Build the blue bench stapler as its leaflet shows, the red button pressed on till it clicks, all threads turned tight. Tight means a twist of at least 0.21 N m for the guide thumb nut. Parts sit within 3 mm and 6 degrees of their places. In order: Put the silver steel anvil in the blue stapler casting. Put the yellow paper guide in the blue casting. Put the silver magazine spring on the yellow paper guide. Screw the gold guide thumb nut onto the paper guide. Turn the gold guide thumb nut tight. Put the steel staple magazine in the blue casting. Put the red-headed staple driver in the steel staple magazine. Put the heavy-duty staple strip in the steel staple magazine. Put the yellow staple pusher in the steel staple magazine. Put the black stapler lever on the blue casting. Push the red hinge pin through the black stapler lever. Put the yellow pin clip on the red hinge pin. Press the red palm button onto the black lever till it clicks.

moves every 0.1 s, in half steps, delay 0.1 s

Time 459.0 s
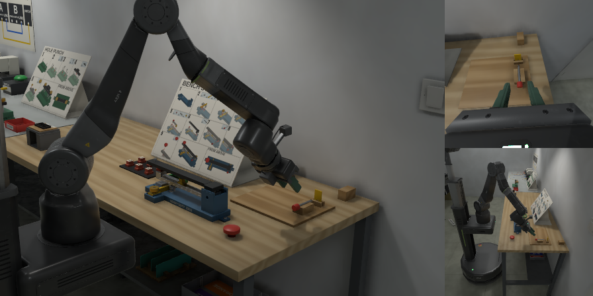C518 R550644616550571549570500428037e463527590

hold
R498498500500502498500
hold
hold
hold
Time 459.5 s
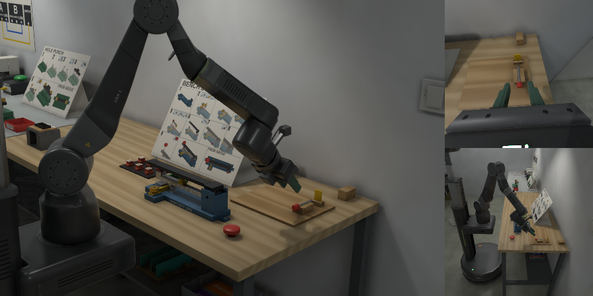C518 R550644616551571549569500428037e463527590

hold
hold
R496498500
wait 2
R500508502
R503522506
R505536508
R507542509500502500500
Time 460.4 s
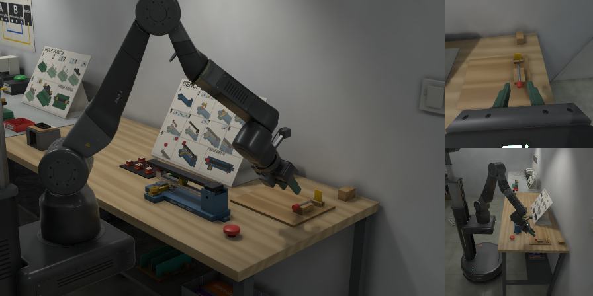C518 R550648616551571549569500428037e467529590

R507542509
R505538508
R505534506
R505528506
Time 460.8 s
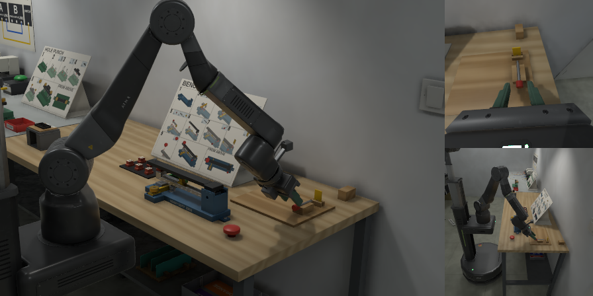C518 R552657618551571548569500427037e474535591

R503522506
R500516504
hold
R498500500
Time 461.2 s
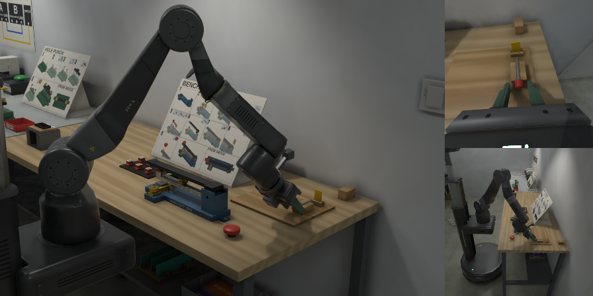C518 R553662619551571548569500427037e477537591

hold
R498498500500500500473
hold
hold
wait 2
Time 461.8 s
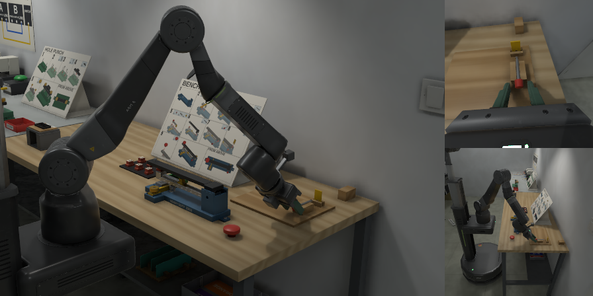C518 R553662619551571548569500427019e477537591

hold
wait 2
R498500500
hold
hold
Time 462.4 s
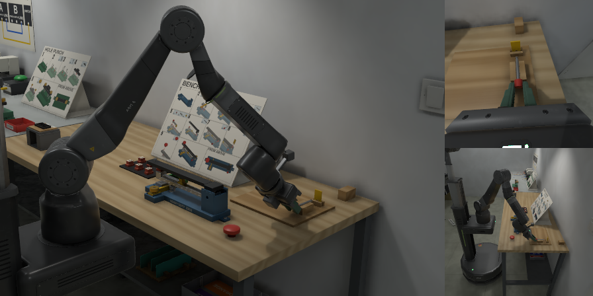C518 R553662619551571548569500427017e477537591

R494484499
R483470496
R459458490
R434454484
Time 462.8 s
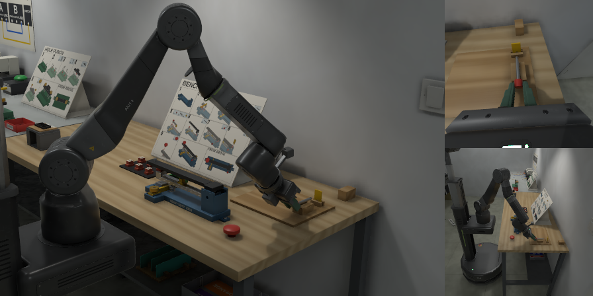C518 R551658619551571548569500427017e472533591

R417454478
R407458475
R403460476
R401462476
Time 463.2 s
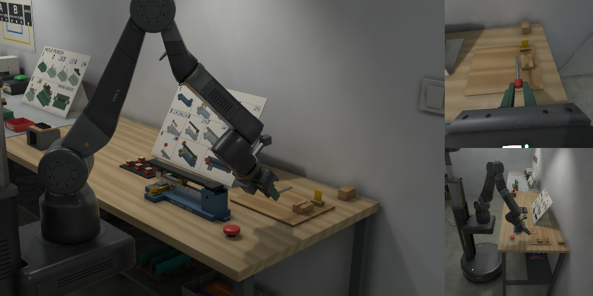C518 R532648613552571548568500427017e454522587

R399468476500498500500
R399472476
R399476476
R397482476
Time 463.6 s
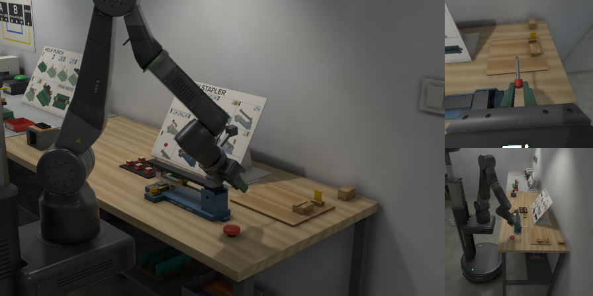C518 R510641608552571548569499427017e435515584

R395492476500498502500
R397502478
R406520481
R418536486
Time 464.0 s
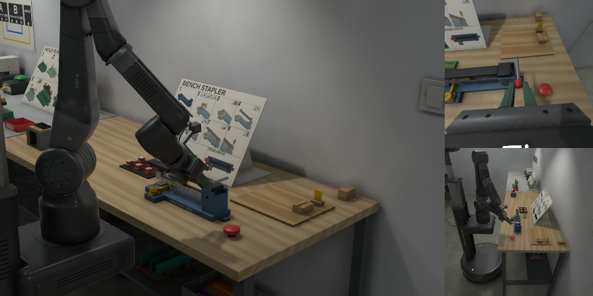C518 R488640602551571549569500428017e421512583

R447544491
R474546497
R492540501
R498530504
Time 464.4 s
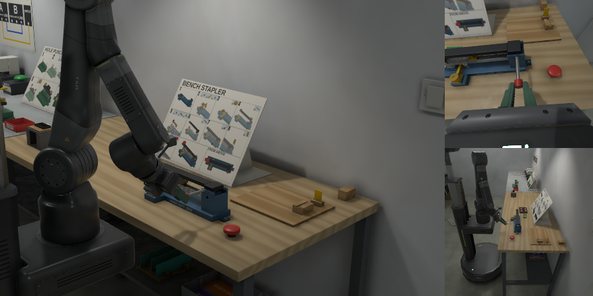C518 R478650600551571549569500428017e435516576

R498518504
R498510502
hold
R500502502
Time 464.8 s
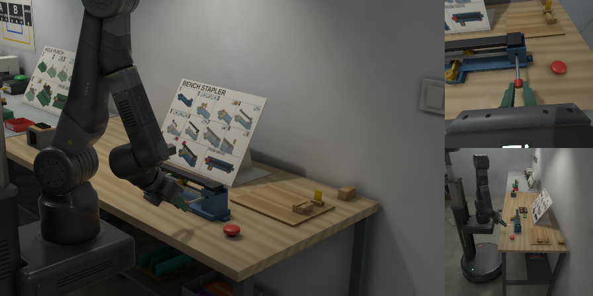C518 R477654601551571549569500428017e441518573

hold
hold
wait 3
R500500502
hold
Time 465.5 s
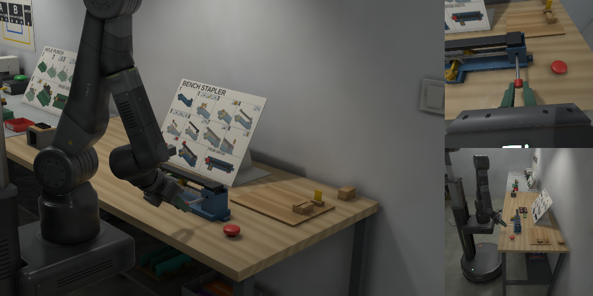C518 R478654601551571549569500428017e442518573

hold
R500500500
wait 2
R500500502
R502500504
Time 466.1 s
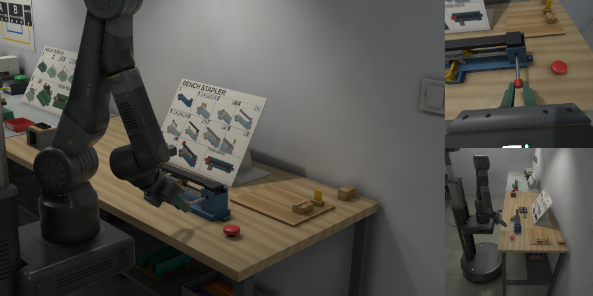C518 R478654601551571549569500428017e442518573

R505500508
R507498509
R507498507
R507500507
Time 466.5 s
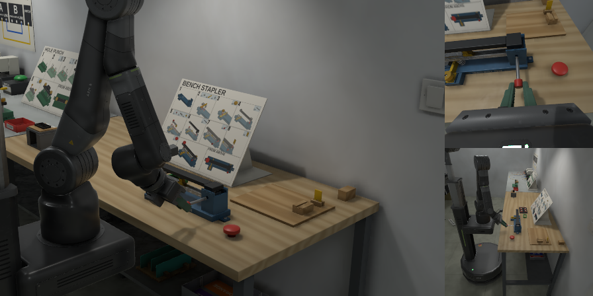C518 R479654603551571549569500428017e443518575

R507500507
R507500509
R507500509
R507500507
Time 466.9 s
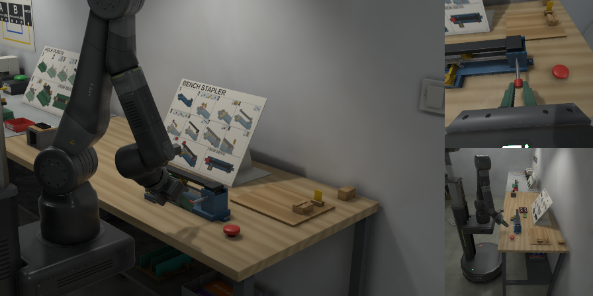C518 R481654604551571549569500428017e444518576

R507498507
R507498509
R507500509
R507500507
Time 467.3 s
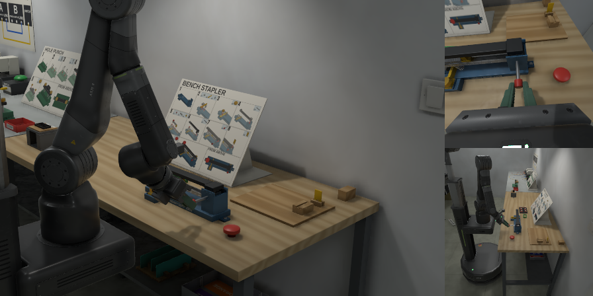C518 R483654606551571549569500428017e444518577

R507500507
R507500507
R507498507
R509498509
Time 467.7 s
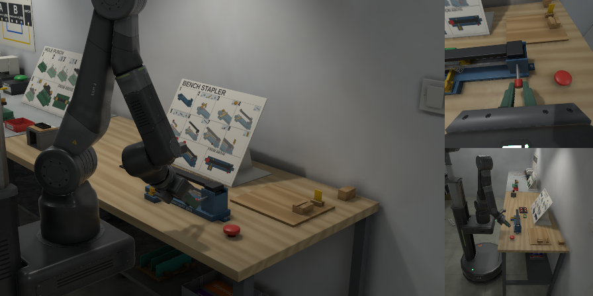C518 R484654607551571549570500428017e445518578

R509500509
R507500507
R507500507500500498500
R507500507
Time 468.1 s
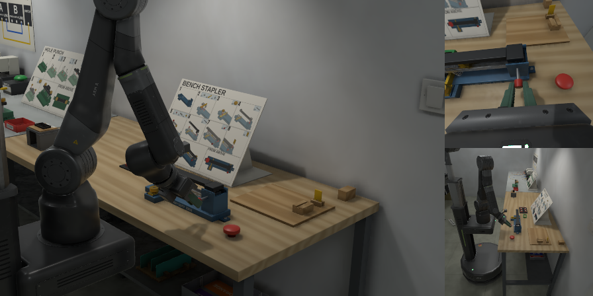C518 R486654609551571549569500428017e446519579

R507498507
R507498509
R507500509
R507500507
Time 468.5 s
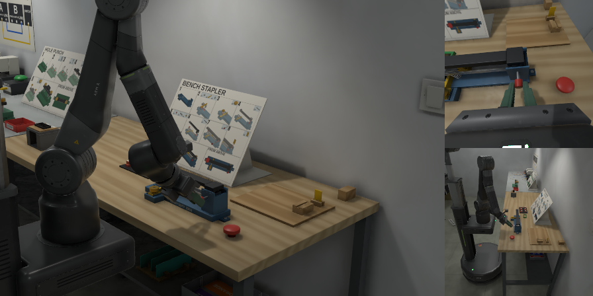C518 R488654611551571549569500428017e446519581

R507498507
R507498507
R507500507
R507500507
